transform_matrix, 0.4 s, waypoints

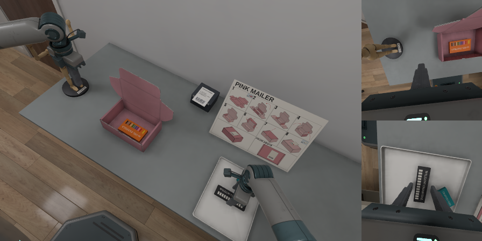R 564 -459 46, -1 0 -100, 100 0 -1, 61. L 595 333 221, 0 0 -100, -3 -100 0, 0. Base. Camera 239 -290 918, 51 19 -84, 48 -87 10
right matrix: 0.004 1.000 -0.006 0.564 1.000 -0.004 0.003 -0.459 0.003 -0.006 -1.000 0.046; gripper: 0.061
left matrix: 1.000 -0.029 0.002 0.595 -0.029 -1.000 0.002 0.333 0.002 -0.002 -1.000 0.221; gripper: 0.000
base: 0.000 0.000 0.000

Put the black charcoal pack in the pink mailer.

right matrix: 0.005 1.000 -0.003 0.564 1.000 -0.005 0.002 -0.458 0.002 -0.003 -1.000 0.020
left matrix: 1.000 -0.030 0.002 0.594 -0.030 -1.000 0.001 0.333 0.002 -0.001 -1.000 0.222
